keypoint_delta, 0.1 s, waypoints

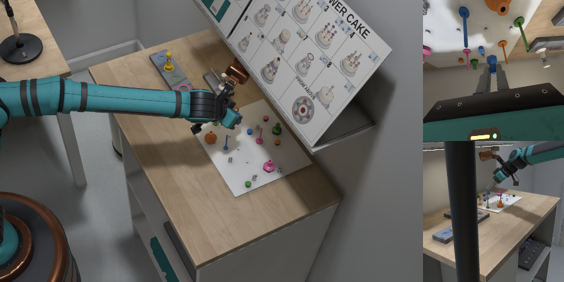R 133 1316 1112, 51 71 47, -68 0 73, 13. Camera 1415, 3 79 61, 100 -4 0

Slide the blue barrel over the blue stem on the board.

R459483460494502501513502484
